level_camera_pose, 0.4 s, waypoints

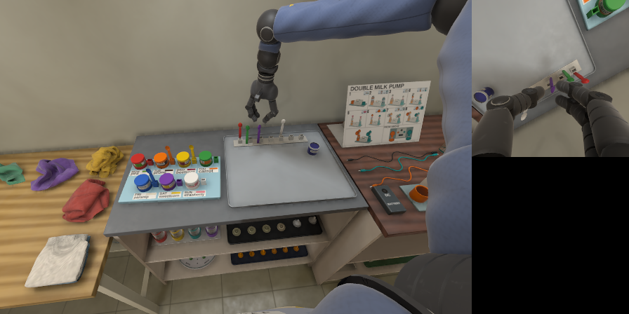R 107 530 748, -2 100 6, -87 -4 49, 19, tips 0 -22 177, 15 20 178, -15 20 178. Base. Head -15 46. Camera 720, 0 72 69, 100 0 0
R527633437498600506413496549019t500500500i500500500m500500500 B500500500 E500500

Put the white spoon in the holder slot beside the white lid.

R556639453501600508437494578019
